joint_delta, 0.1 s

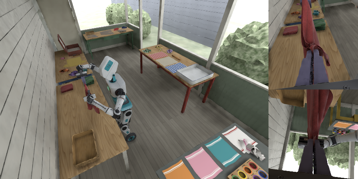R joints 124 46 -87 92 -27 64 -38, 415 -20 560, 0 88 -47, -100 -1 0, 3. L joints 94 61 -64 104 142 -67 -41, 414 92 470, 1 -91 -42, -100 -1 0, 4. Torso joints 392. Base. Camera 389 1420 1506, -31 -71 -64, -90 44 -5

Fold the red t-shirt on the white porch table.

R500501501500501500499502 L500500500500500500500510 B500500500
